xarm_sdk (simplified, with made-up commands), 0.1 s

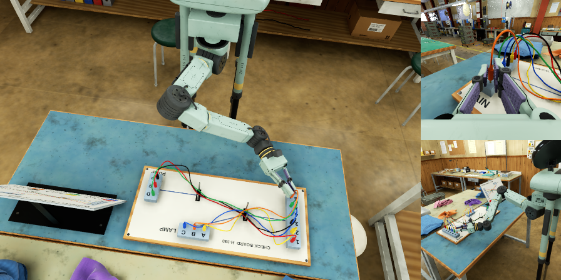R 726 367 881, 81 58 -10, 58 -81 -1, 11. Base. Camera 1247 90 1860, -58 -3 -82, -14 99 5
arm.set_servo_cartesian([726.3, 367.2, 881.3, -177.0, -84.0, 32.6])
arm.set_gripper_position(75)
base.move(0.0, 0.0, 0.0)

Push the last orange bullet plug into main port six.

arm.set_servo_cartesian([726.3, 367.2, 874.3, -176.6, -84.0, 32.2])
arm.set_gripper_position(0)
